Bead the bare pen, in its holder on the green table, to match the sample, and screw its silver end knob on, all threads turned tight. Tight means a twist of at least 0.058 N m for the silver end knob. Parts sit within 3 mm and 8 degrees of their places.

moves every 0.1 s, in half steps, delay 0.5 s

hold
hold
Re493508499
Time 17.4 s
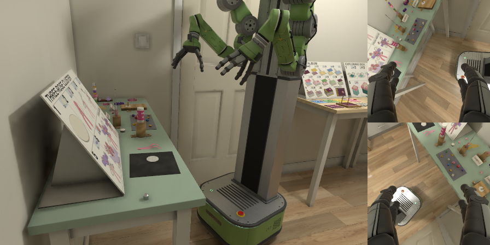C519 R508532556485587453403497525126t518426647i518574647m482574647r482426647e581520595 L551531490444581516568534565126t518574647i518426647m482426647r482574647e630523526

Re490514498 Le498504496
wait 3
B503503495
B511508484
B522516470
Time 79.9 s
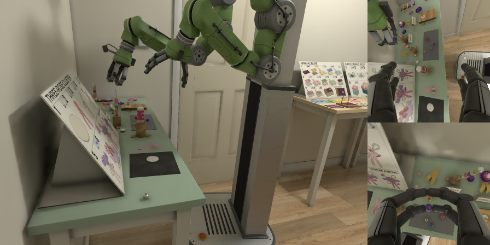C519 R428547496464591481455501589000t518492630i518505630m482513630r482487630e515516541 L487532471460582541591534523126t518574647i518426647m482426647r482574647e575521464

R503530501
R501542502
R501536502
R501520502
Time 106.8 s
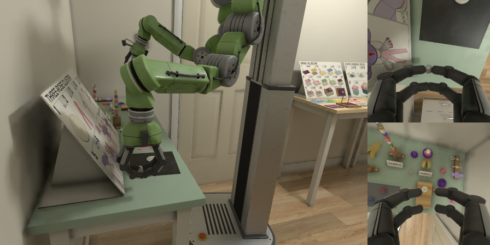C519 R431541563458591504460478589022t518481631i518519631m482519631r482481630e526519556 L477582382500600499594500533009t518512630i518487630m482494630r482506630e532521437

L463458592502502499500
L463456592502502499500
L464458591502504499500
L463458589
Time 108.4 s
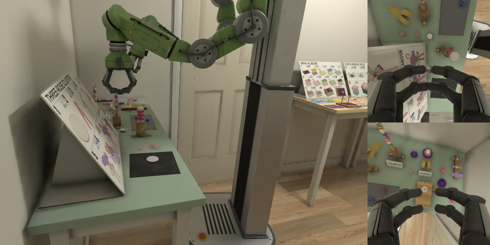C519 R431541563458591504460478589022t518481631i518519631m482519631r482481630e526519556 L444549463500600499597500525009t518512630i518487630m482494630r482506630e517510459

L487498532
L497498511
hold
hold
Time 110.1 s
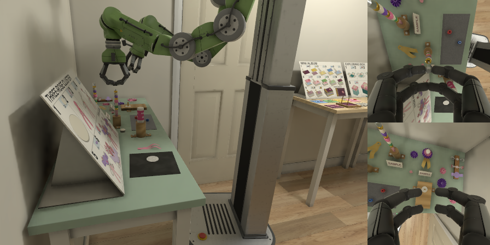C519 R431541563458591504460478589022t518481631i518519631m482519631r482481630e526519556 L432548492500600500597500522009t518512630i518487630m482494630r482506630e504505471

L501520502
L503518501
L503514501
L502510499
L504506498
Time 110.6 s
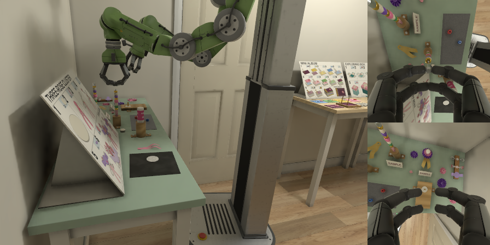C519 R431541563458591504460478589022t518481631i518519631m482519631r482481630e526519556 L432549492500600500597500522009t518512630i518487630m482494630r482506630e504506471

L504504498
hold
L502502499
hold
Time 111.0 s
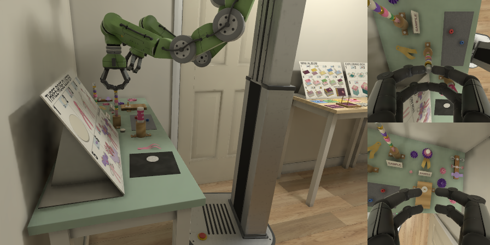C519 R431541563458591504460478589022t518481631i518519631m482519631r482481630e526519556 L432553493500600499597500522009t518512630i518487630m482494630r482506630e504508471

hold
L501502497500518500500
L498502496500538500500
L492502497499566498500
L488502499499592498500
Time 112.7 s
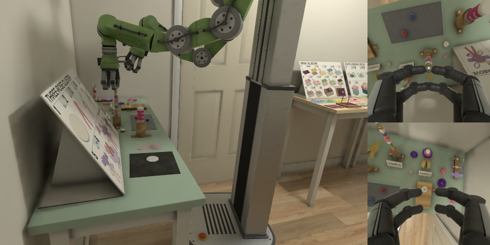C519 R431541563458591504460478589022t518481631i518519631m482519631r482481630e526519556 L426554497499600500496500400009t518512630i518487630m482494630r482506630e500500473

L519500506500612500500
L519502501500612500500
L520502499500612500500
L520502494500610500500
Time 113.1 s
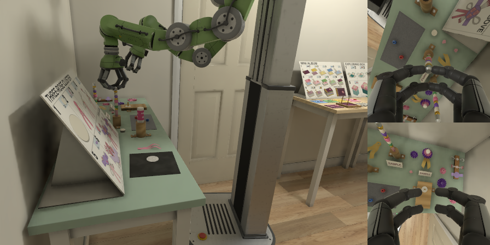C519 R431541563458591504460478589022t518481631i518519631m482519631r482481630e526519557 L428554501500600500423500436009t518512630i518487630m482494630r482506630e500497475

L518502491500610500500
L517502489500612500500
L513502486500612500500
L509502484499612498500
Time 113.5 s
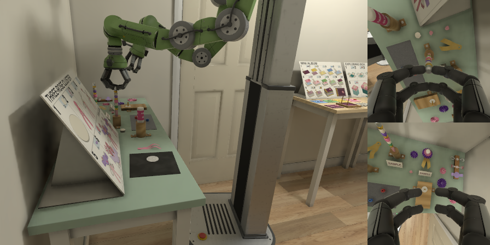C519 R431541563458591504460478589022t518481631i518519631m482519631r482481630e526519557 L431554502499600500401499516009t518512630i518487630m482494630r482506630e503496475

L506502481499612498500
L503502480499610498500
L501502481500610500500
L498502483502610499500
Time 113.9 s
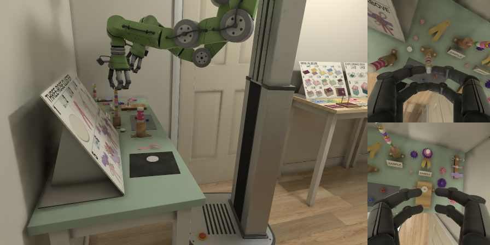C519 R431541563458591504460478589022t518481631i518519631m482519631r482481630e526519557 L434554500499600500446499584009t518512630i518487630m482494630r482506630e507495473

L497502486499598498500
L494502489499580498500
L496502493500552500500
L500502496500528500500
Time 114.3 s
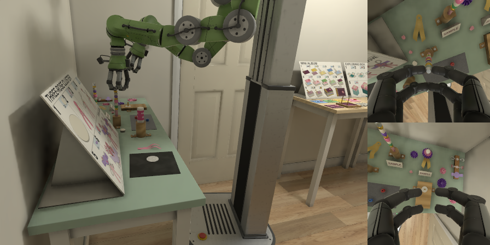C519 R431541563458591504460478589022t518481631i518519631m482519631r482481630e526519557 L435554497500600500526500597009t518512630i518487630m482494630r482506630e508492472

hold
hold
hold
Lt500497498i500505498m500505497r500495497
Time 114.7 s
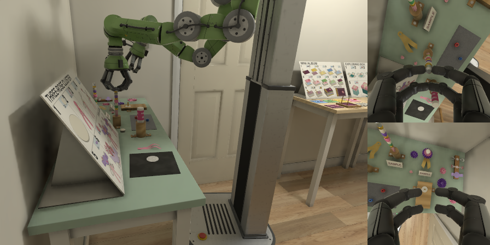C519 R431541563458591504460478589022t518481631i518519631m482519631r482481630e526519557 L433554494500600500580500559009t518512630i518487630m482494630r482506630e507489471

Lt500500499i500501500m500501500r500499500
Lt500501500i500499500m500499500r500501500
Lt500502500i500499500m500498500r500502500
L502502499t500502500i500498500m500498499r500502499
Lt500503500i500497500m500497500r500503500
L502498499500500500500t500505500i500494500m500491500r500509500
Lt500503500i500496500m500491500r500509500
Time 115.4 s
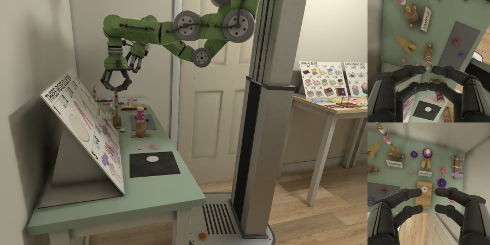C519 R431541563458591504460478589022t518481631i518519631m482519631r482481630e526519557 L433554494500600500585500553010t518513630i518486630m482494630r482506630e507488471

Li500499500m500493500r500507500
hold
L504498498500492500500t500500501
L505498502500476500500
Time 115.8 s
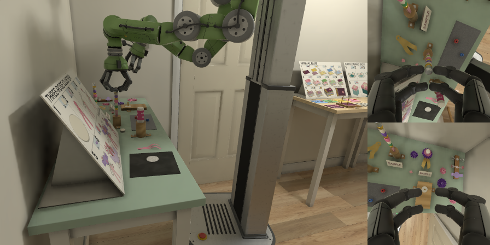C519 R431541563458591504460478589022t518481631i518519631m482519631r482481630e526519557 L433555494500600500585500553016t518515630i518484630m482491630r482509630e507489471

L507498505500448500500
L511498508500418500500
L511498512500400500500
L507498514500392500500
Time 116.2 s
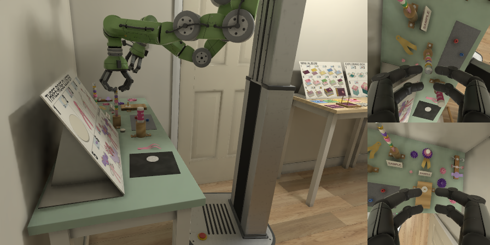C519 R431541563458591504460478589022t518481631i518519631m482519631r482481630e526519557 L433555494500600500584500554021t518518630i518481630m482483630r482517630e507488471

L504498516500388500500
L502498517500386500500
L499498514500386500500
L496500514501388502500
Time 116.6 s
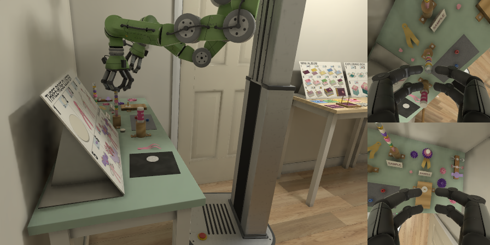C519 R431541563458591504460478589022t518481631i518519631m482519631r482481630e526519557 L435555495501600500551500586020t518518631i518482630m482483630r482517630e508490471

L490498512501388502500
L489498510500388500500
L488498507500388500500
L486498503500388500500
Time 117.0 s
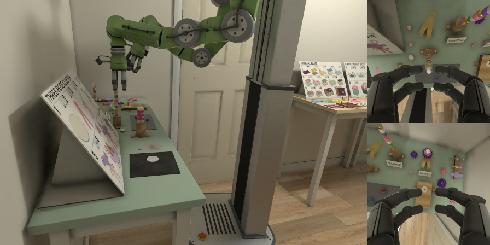C519 R431541563458591504460478589022t518481631i518519631m482519631r482481630e526519557 L435555499501600500469500595020t518518631i518482630m482483630r482517630e508494472

L484498499501388502500
L485498497501388502500
L486498491500388500500
L489498488500388500500
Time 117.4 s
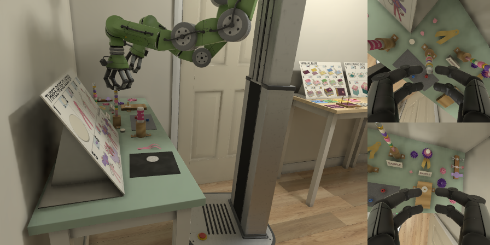C519 R431541563458591504460478589022t518481631i518519631m482519631r482481630e526519557 L433555502500600500408500540020t518518631i518482630m482483630r482517630e505497474

L493498486500386500500e491500496
L493498483501388502500
L495498482501388502500
L500500482500388500500
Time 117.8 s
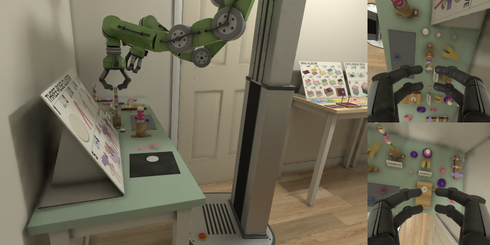C519 R431541563458591504460478589022t518481631i518519631m482519631r482481630e526519556 L429554502499600500410500457020t518518631i518482630m482483630r482517630e502499475

L504498482500388500500
L507498483500388500500
L512498485500388500500
L513498486500388500500
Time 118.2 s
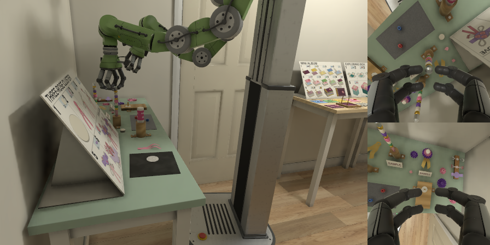C519 R431541563458591504460478589022t518481631i518519631m482519631r482481630e526519557 L426554499499600500473499404020t518518631i518482630m482483630r482517630e500500474

L517498489500388500500
L518500491500388500500
L518500495500394500500
L515498499500408500500
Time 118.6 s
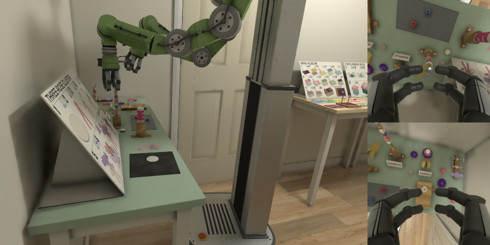C519 R431541563458591504460478589022t518481631i518519631m482519631r482481630e526519557 L427554495500600499555499416020t518518631i518482630m482483630r482517630e500503473

L513498500500432500500
L509498500500462500500
L504500500500482500500
hold
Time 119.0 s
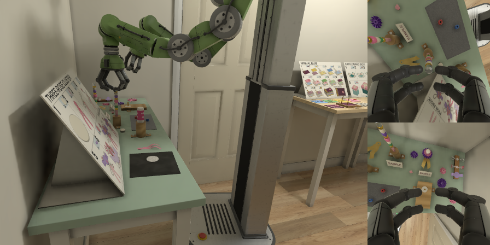C519 R431541563458591504460478589022t518481631i518519631m482519631r482481630e526519557 L430554493500600499599500485020t518518631i518482630m482483630r482517630e502506472

hold
hold
Lt500494500i500504501m500504501r500496501
hold
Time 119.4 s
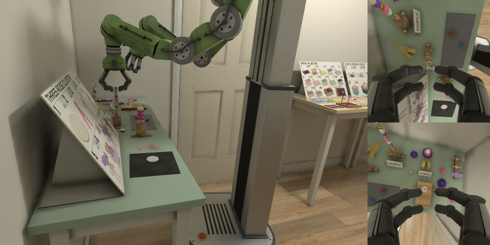C519 R431541563458591504460478589022t518481631i518519631m482519631r482481630e526519557 L432554493501600499596500529020t518518631i518482630m482483630r482517630e504509471

Li500505500m500505500r500495500
Lt500497500i500505500m500505500r500495500
Lt500502500i500501500m500506500r500495500
Lm500505500r500495500
Li500500499m500505500r500495500
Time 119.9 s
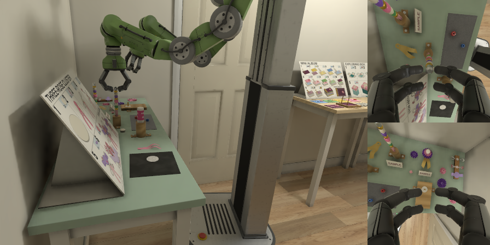C519 R431541563458591504460478589022t518481631i518519631m482519631r482481630e526519557 L432554493501600499595500530016t518515631i518483631m482484631r482516631e504509471

Lm500505499r500495499
Lt500496498i500505497m500504497r500497497
Lt500493496i500510495m500507495r500493495
Lt500491496i500512494m500509494r500491494
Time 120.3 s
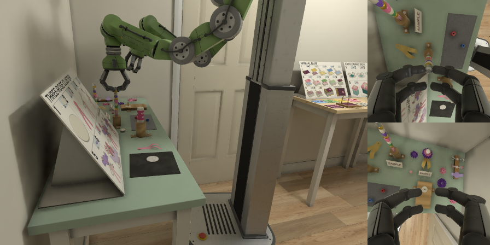C519 R431541563458591504460478589022t518481631i518519631m482519631r482481630e526519557 L432554493501600499595500530012t518514631i518486632m482490631r482510631e504509471

Lt500493497
L502498499500508500500i500511495m500509495
L499498498500524500500
L495498498500552500500t500493496
L490498498502582499500
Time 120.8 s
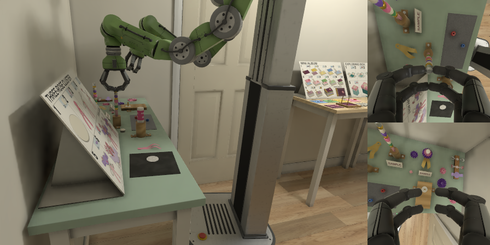C519 R431541563458591504460478589022t518481631i518519631m482519631r482481630e526519557 L432554493501600499595500530009t518513630i518487630m482494629r482506629e504509471

L487498500502600499500
L486498503500608500500
L486498507500612500500
L488498511502612499500
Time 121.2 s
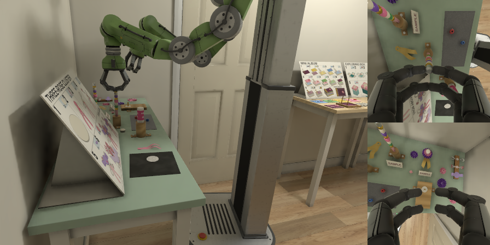C519 R431541563458591504460478589022t518481631i518519631m482519631r482481630e526519557 L431554493501600499599500517009t518512631i518488630m482494629r482506629e503508472

L492498515502612499500
L497498515501612502500
L499498516501612502500
L504498516500612500500
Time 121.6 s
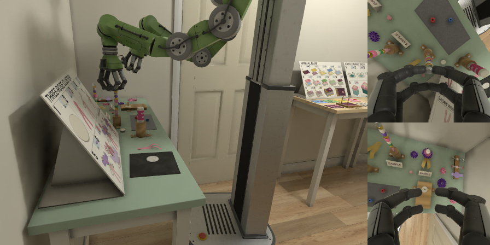C519 R431541563458591504460478589022t518481631i518519631m482519631r482481630e526519557 L428554494501600499583499444009t518512630i518488630m482494630r482506629e501505472

L507498517502612499500
L510498515502612499500
L514498513500612500500
L517498511500612500500
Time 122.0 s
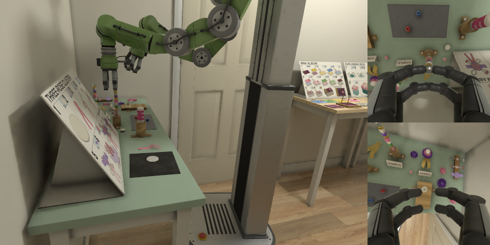C519 R431541563458591504460478589022t518481631i518519631m482519631r482481630e526519556 L426555497500600499513499401009t518512630i518488630m482494630r482506629e499502474

L517498507500612500500
L520498503500612500500
L521498500502612499500
L520498496502612499500
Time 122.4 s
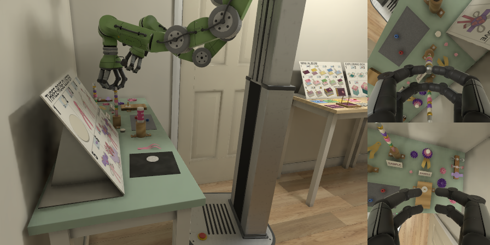C519 R431541563458591504460478589022t518481631i518519631m482519631r482481630e526519556 L427555501501600499434500425009t518512630i518488630m482494630r482506629e499500475

L519498492500612500500
L518498491500612500500
L516498487500612500500
L514498484500612500500
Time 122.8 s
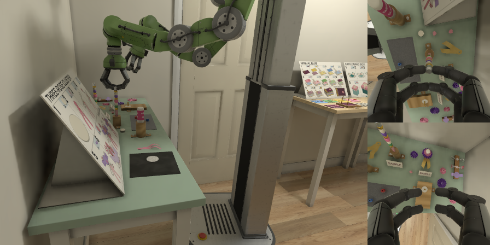C519 R431541563458591504460478589022t518481631i518519631m482519631r482481630e526519557 L431554502500600499400500500009t518512630i518488631m482494630r482506629e502499475

L509498482500612500500
L506498481500612500500
L500498479500612500500
L497498481500612500500
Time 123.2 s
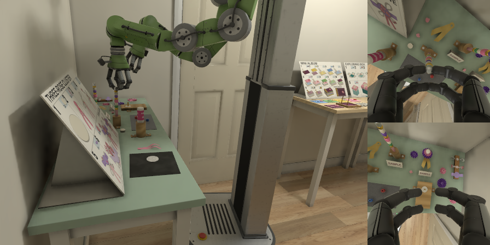C519 R431541563458591504460478589022t518481631i518519631m482519631r482481630e526519557 L434554501500600500434500575009t518512630i518488631m482494630r482506629e506498474

L496498484500604500500
L495498487500590500500
L495498491500568500500
L497498495500540500500
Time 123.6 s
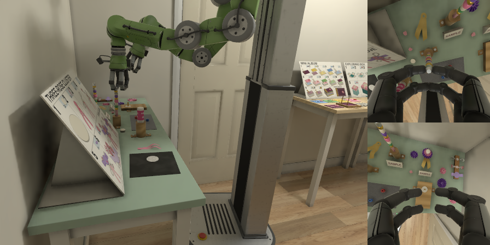C519 R431541563458591504460478589022t518481631i518519631m482519631r482481630e526519557 L435555497500600500513500599009t518512630i518488631m482494630r482506629e508496472

L501498497500518500500
L502498499
hold
hold
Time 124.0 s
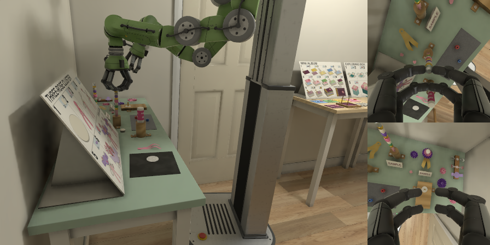C519 R431541563458591504460478589022t518481631i518519631m482519631r482481630e526519557 L434554494500600500576500565009t518512630i518488631m482494630r482506629e508492471

Lt500495497i500509495m500507496r500493496
Lt500498499i500503499m500502499r500498499
Lt500501500i500499500m500499500r500501500
Lt500501500
L504500498t500502500i500498500m500498500r500502500
